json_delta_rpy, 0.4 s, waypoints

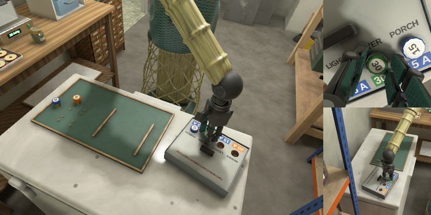R 713 249 76, 0 1 -100, -90 -43 0, 37. Base. Camera 1206 153 694, -67 -12 -73, -24 97 7

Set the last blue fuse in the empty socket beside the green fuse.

{"arm": {"position": {"x": -1.0, "y": -49.1, "z": 25.8}, "rotation": {"roll": -0.5, "pitch": -0.1, "yaw": 11.1}, "grip": 0.43}}
